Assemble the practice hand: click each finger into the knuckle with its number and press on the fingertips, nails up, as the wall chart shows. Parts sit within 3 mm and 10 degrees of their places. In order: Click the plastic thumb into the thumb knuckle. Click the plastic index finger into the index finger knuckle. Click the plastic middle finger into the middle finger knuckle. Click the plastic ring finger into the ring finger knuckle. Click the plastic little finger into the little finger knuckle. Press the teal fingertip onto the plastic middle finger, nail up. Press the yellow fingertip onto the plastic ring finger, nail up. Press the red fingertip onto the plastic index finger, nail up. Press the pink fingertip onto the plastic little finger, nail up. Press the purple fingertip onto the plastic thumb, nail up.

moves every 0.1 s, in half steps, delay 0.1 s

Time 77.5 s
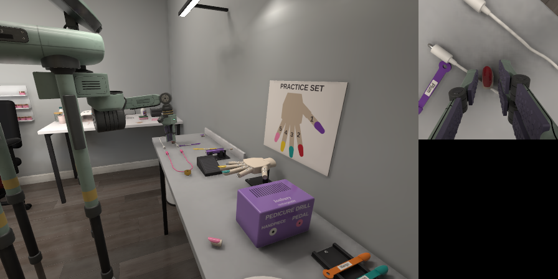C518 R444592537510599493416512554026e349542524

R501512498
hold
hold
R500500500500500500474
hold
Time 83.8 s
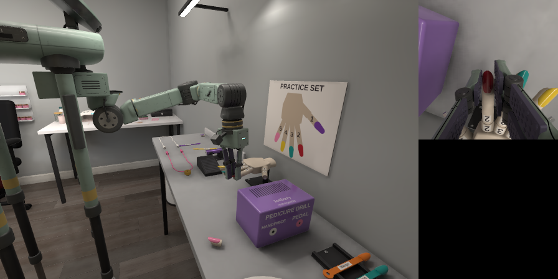C518 R521572388507599491433512573015e479515476

hold
R505500503
R500500500501498498510
R500500500501500498505
hold
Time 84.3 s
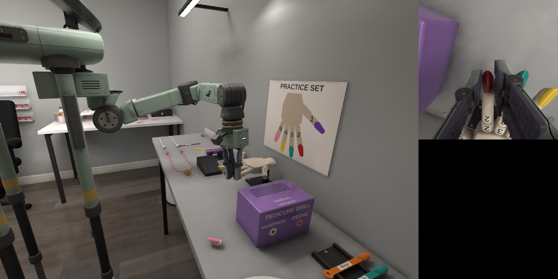C518 R521572388507599491432512573018e479515476

hold
R498498496
R493486493
R487472487
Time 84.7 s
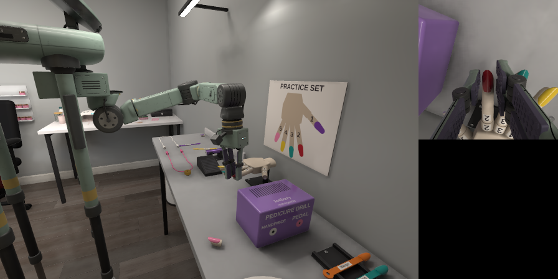C518 R521571387508599491433512573020e479514475

R476476466502512501500
R470488442503526502510
R467504423505544503500
R468516415507558504500
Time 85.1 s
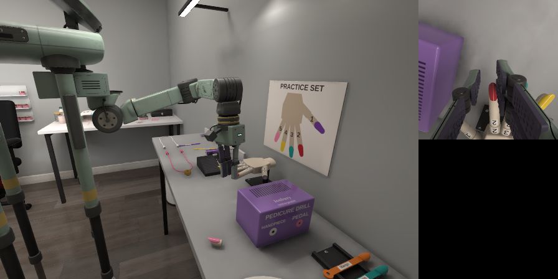C518 R515568376505600492448509585025e481513466

R467524412507566504500
R467528409508570502500
R469530413507568500500
R470532416507566500500
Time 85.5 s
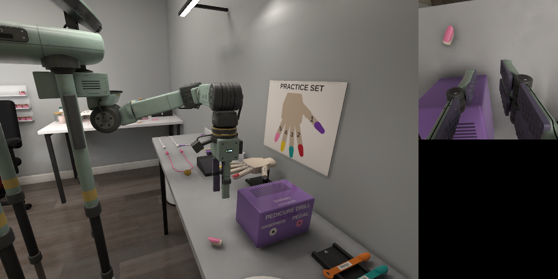C518 R509573360500600496488504599030e484518447

R474534423506554499500
R477534434503538499500
R485532460501520498500
R493528481
